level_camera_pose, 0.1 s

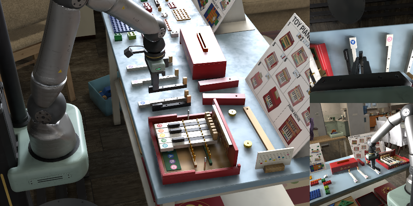R -8 994 1334, 1 100 0, -23 0 97, 10. Base. Camera 1059, -1 63 78, 100 1 0
R498749583501600500477500597010 B500500500

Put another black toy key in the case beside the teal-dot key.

R500740576500600500478500597000
